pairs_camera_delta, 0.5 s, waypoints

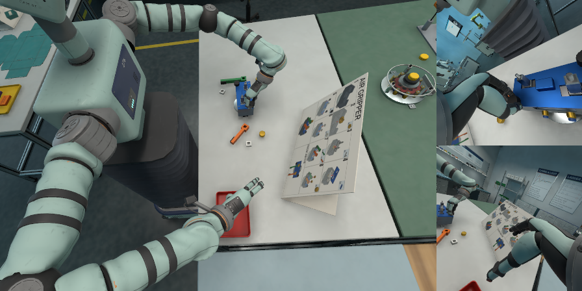R 71 127 636, 22 -7 97, 82 -52 -23, 81, tips 13 -10 103, 18 89 104, 3 90 105. L 142 -179 937, 12 46 88, 75 -62 22, 15, tips 18 -25 104, 16 -54 105, 3 -52 104. Base. Camera 1714, -12 -45 -88

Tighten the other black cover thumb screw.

R: position x=+0 y=+0 z=+0 | L: position x=+1 y=+0 z=-1 rotation rx=+1.8 ry=+6.5 rz=+12.6 grip=-14 thumb thumb_x=-13 thumb_y=-29 thumb_z=-14 index index_x=+1 index_y=+23 index_z=-10 middle middle_x=+1 middle_y=+7 middle_z=-3 | base forward=+0 left=+0 turn_left=+0.0
